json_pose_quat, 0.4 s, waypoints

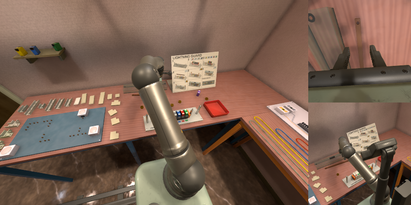R 638 -25 73, 0 0 -100, -99 15 0, 46. Base. Head -12 49. Camera 9 134 632, 65 -13 -75, -20 -98 0
{"arm": {"position": [0.638, -0.025, 0.073], "rotation": [0.001, 0.652, -0.758, 0.002], "gripper": 0.046}, "base": [0.000, 0.000, 0.000], "head": [-0.201, 0.850]}

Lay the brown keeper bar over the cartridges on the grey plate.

{"arm": {"position": [0.643, 0.005, 0.055], "gripper": 0.030}, "head": [-0.200, 0.850]}
